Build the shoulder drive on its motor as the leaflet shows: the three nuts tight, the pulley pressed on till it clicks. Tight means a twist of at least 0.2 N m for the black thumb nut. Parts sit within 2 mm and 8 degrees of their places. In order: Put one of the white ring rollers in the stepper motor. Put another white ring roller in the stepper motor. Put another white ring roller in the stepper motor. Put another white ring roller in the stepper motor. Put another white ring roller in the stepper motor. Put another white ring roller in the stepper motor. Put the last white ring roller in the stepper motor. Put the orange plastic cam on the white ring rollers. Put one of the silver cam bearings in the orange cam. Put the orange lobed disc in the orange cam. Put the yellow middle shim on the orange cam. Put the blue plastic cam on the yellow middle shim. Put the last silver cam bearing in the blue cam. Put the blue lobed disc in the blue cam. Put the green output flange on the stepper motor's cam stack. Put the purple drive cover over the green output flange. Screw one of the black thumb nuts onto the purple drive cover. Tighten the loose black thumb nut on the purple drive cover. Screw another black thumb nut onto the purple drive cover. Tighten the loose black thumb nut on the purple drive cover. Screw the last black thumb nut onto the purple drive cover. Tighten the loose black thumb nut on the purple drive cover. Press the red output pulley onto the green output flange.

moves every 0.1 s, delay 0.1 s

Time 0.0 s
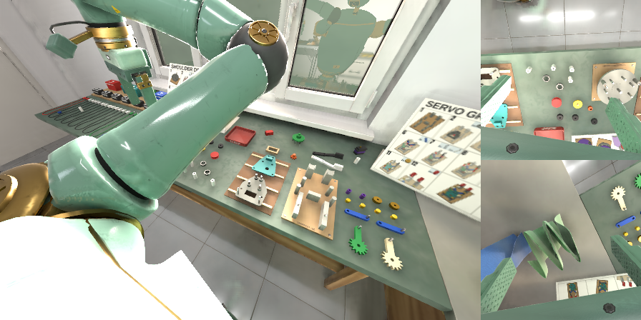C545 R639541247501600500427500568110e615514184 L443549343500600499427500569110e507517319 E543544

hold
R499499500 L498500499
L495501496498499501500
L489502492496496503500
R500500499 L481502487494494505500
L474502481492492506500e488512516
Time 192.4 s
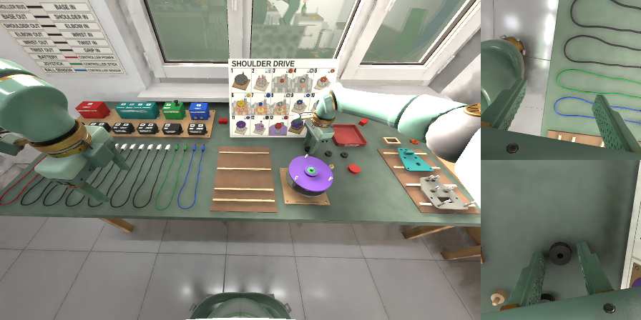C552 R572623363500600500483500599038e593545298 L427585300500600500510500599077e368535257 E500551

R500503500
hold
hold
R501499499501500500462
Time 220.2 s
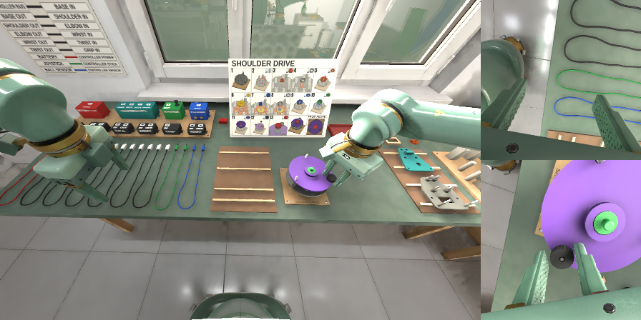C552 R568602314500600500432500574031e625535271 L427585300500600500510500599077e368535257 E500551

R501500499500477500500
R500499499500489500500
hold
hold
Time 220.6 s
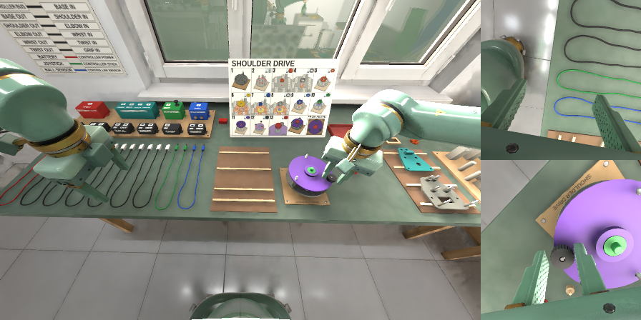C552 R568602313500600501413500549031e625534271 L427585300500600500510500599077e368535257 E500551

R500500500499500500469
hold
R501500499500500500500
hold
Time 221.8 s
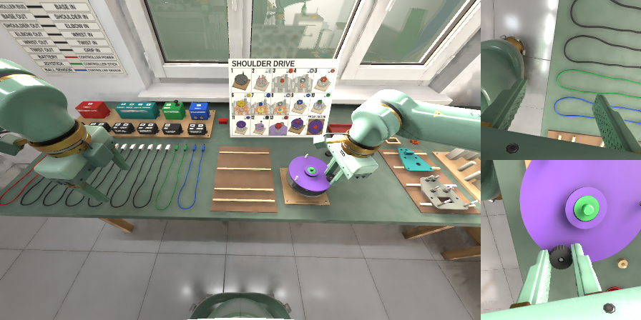C552 R568602314500600500508500600025e626538271 L427585300500600500510500599077e368535257 E500551

R502500498500555499500
R501500498499555499500
R501500497499554499500
R501500497500554499500
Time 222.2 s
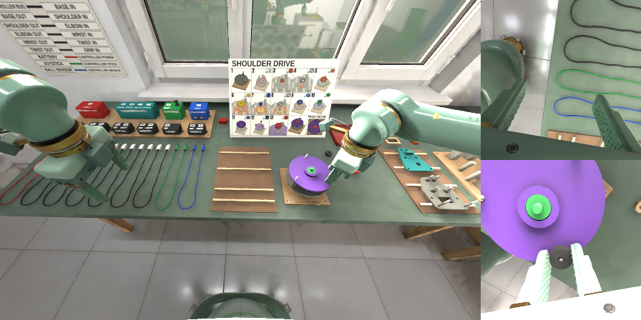C552 R568602314500600500579500562025e626542270 L427585300500600500510500599077e368535257 E500551

R501500497500554499500
R501500497499554500500e500504499
R501500497499554500500
R500500497499553500500
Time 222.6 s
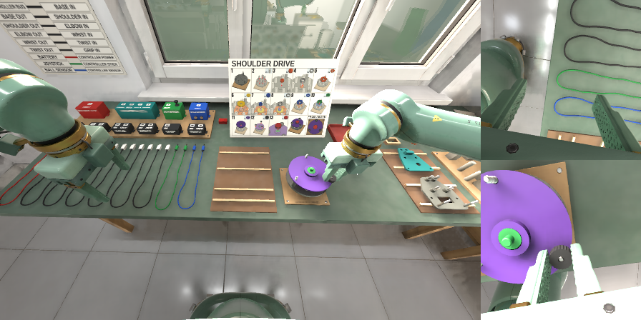C552 R568602314500600501599500485024e626544270 L427585300500600500510500599077e368535257 E500551

R500500497499554500500
R500499497499554500500
R500499497499554500500
R499499497499554500500
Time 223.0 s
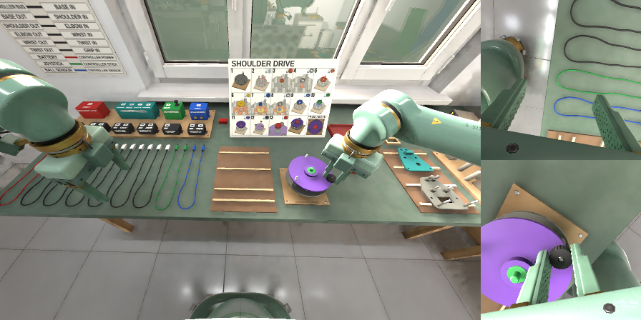C552 R568602314500600501556501417024e626548269 L427585300500600500510500599077e368535257 E500551

R499499497499553500500
R499499497499554500500
R499499498499554500500
R499499498499554500500
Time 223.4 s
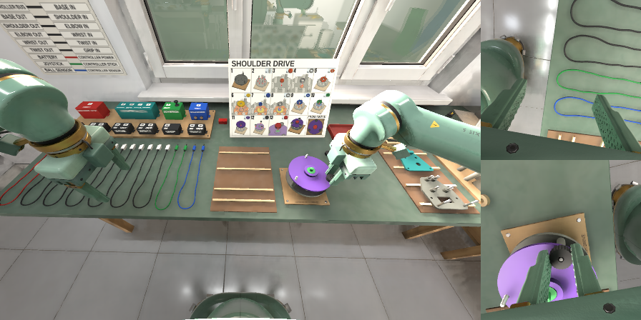C552 R568602314500600501479501402024e625552269 L427585300500600500510500599077e368535257 E500551

R499499498499554500500
R499499498499554500500
R499499499499550500500
R499499499499535500500
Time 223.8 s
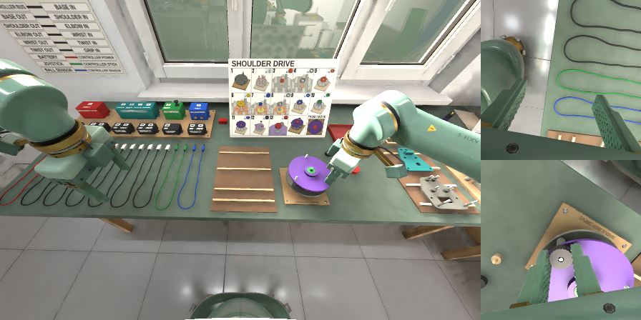C552 R568602314501600500415501447024e624557269 L427585300500600500510500599077e368535257 E500551

R499499499500519501500
R499499499500508501500
hold
hold
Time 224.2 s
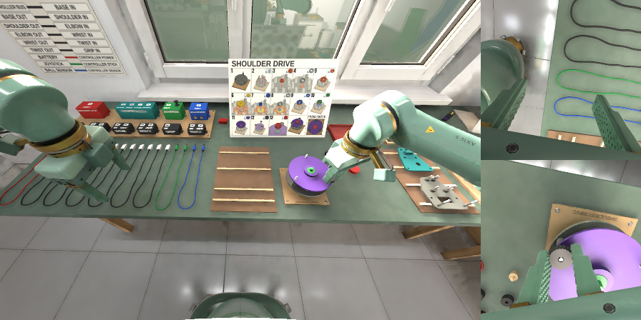C552 R568602314500600500407500463024e624558269 L427585300500600500510500599077e368535257 E500551

R499499499500500500514
R499499499500500500507
hold
hold
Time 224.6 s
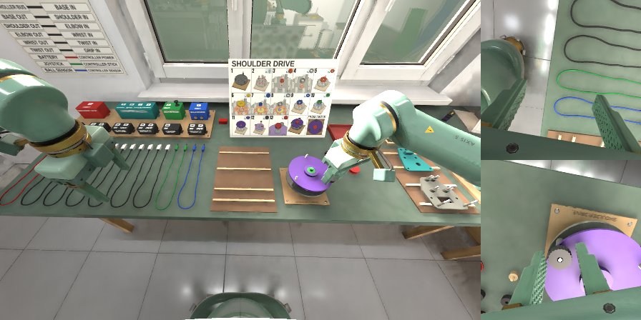C552 R568602314500600500407500463031e624558269 L427585300500600500510500599077e368535258 E500551

R501500500500496501500
R500500500500478501500
R500499499500458500500
R500499499500449500500
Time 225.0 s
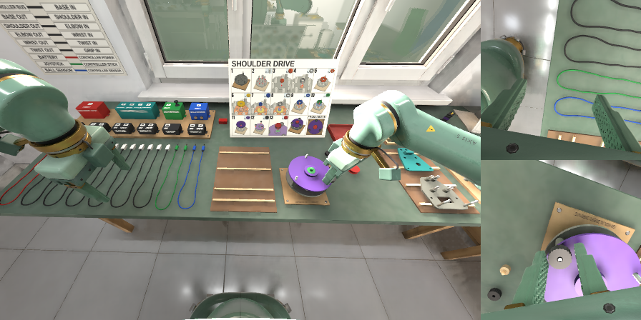C552 R568602314500600500425500434031e624556269 L427585300500600500510500599077e368535258 E500551

R500499499500448500500
R501500500500447500500
R501500500500447501500
R500499499500448501500
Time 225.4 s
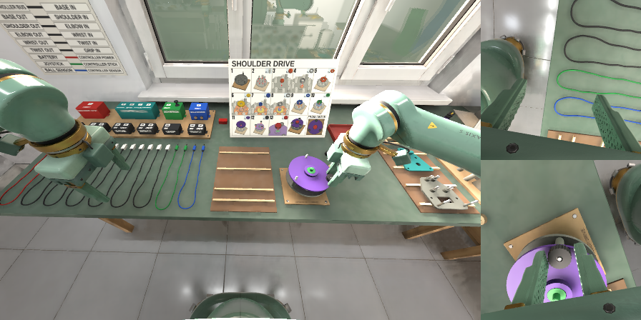C552 R568602314500600500496500400031e625552269 L427585300500600500510500599077e368535258 E500551

R500499499500449500500
R500499500500448500500
R500499500500448501500
R500500499500447501500
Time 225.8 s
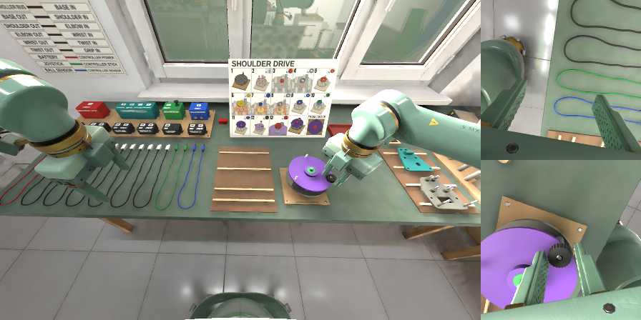C552 R568602314500600500569500427031e625548270 L427585300500600500510500599077e368535258 E500551

R500500499501447501500
R500499500501448501500e501489500
R500499500500448500500
R501499500500448500500
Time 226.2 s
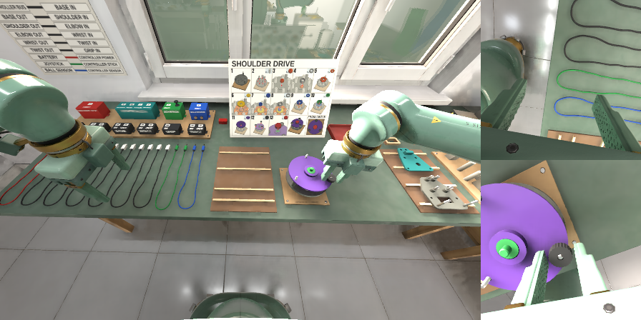C552 R568602314500600500600500499031e626544270 L427585300500600500510500599077e368535258 E500551

R500499499500447501500
R500499499500447501500
R500500499500447500500
R500500500500447500500
